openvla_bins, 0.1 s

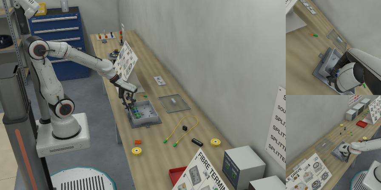R -90 69 1747, 3 96 29, 98 -9 20, 0, tips 22 53 176, 23 81 178, 9 64 90, -14 61 79, -31 60 72. Base. Camera 952, -4 -87 -48

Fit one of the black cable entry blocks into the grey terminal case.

128 128 128 128 128 128 0 127 124 130 127 132 130 128 128 128 128 128 128 128 128 128 128 128 128
